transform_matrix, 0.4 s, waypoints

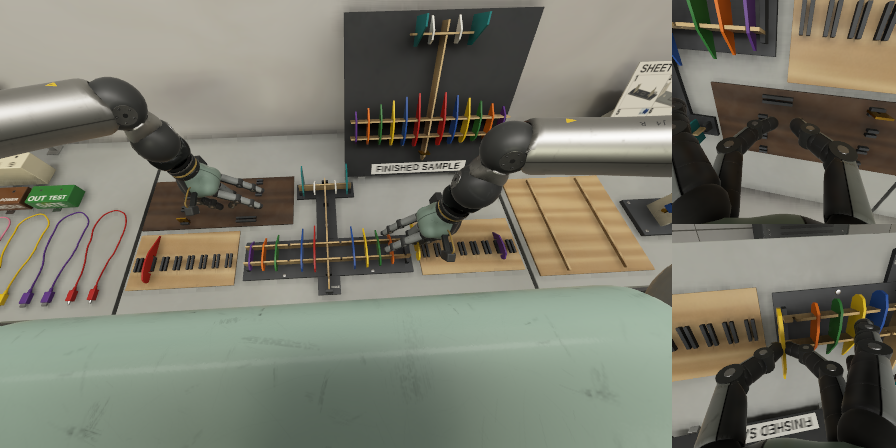R 353 -225 89, -1 14 -99, 0 99 14, 0, tips 0 -9 144, 23 84 143, 0 6 146, -23 83 143. L 480 269 103, 0 -14 -99, 1 99 -14, 13, tips 0 16 145, 23 -102 129, 0 -14 147, -23 -102 129. Base. Camera 117 -4 682, 45 -3 -89, -6 -100 0
right matrix: -1.000 0.001 -0.007 0.353 0.000 0.990 0.140 -0.225 0.007 0.140 -0.990 0.089; gripper: 0.000; thumb: 0.000 -0.009 0.144; index: 0.023 0.084 0.143; middle: 0.000 0.006 0.146; ring: -0.023 0.083 0.143
left matrix: -1.000 0.008 0.000 0.480 0.008 0.990 -0.142 0.269 -0.001 -0.142 -0.990 0.103; gripper: 0.013; thumb: 0.000 0.016 0.145; index: 0.023 -0.102 0.129; middle: 0.000 -0.014 0.147; ring: -0.023 -0.102 0.129
base: 0.000 0.000 0.000

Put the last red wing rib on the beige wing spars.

right matrix: -1.000 0.001 -0.007 0.354 0.000 0.989 0.146 -0.127 0.007 0.146 -0.989 0.095; thumb: 0.000 0.010 0.133; middle: 0.000 -0.024 0.127; ring: -0.023 0.079 0.145
left matrix: -1.000 0.008 -0.004 0.431 0.008 0.990 -0.140 0.358 0.003 -0.140 -0.990 0.089; gripper: 0.012; middle: 0.000 -0.014 0.146; ring: -0.023 -0.103 0.129
